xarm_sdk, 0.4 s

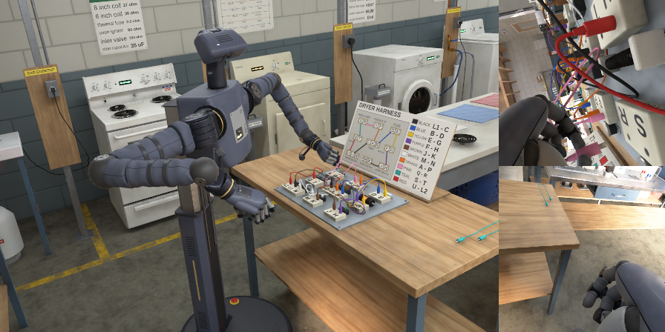R 319 -430 273, -6 34 -94, 98 17 0, 13, tips 17 27 107, 17 67 108, 7 43 74, -10 40 66, -21 40 59. L 423 461 75, 88 12 -47, -16 99 -4, 1, tips 19 -34 106, 19 -55 108, 7 -45 63, -10 -43 56, -23 -42 50. Base. Camera 701 -1415 865, -34 86 -38, 94 33 -8
right.set_servo_cartesian([319.4, -429.6, 273.1, 179.9, -20.2, 100.1])
right.set_gripper_position(116)
right.move_thumb(17.2, 27.2, 106.8)
right.move_index(17.2, 67.4, 107.6)
right.move_middle(6.6, 43.1, 74.1)
right.move_ring(-9.8, 39.9, 65.8)
right.move_little(-21.1, 39.5, 59.3)
left.set_servo_cartesian([422.6, 461.0, 74.5, -175.5, 62.0, -166.9])
left.set_gripper_position(7)
left.move_thumb(18.7, -34.4, 106.3)
left.move_index(18.7, -55.5, 107.9)
left.move_middle(6.8, -44.9, 62.5)
left.move_ring(-10.2, -42.9, 55.8)
left.move_little(-22.6, -41.7, 50.3)
base.move(0.0, 0.0, 0.0)

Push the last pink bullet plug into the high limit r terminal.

right.set_servo_cartesian([319.2, -430.5, 272.7, 179.8, -20.2, 100.1])
right.set_gripper_position(117)
right.move_thumb(16.9, 26.9, 106.2)
right.move_index(17.2, 67.3, 107.5)
right.move_middle(6.6, 43.7, 73.9)
right.move_ring(-9.8, 39.8, 65.7)
right.move_little(-20.9, 39.6, 59.3)
left.set_servo_cartesian([422.9, 460.2, 67.7, -175.5, 62.7, -167.4])
left.set_gripper_position(5)
left.move_thumb(19.6, -45.4, 100.3)
left.move_index(20.7, -45.1, 101.4)
left.move_middle(6.8, -44.9, 62.6)
left.move_ring(-10.3, -42.9, 56.0)
left.move_little(-21.6, -42.3, 50.5)
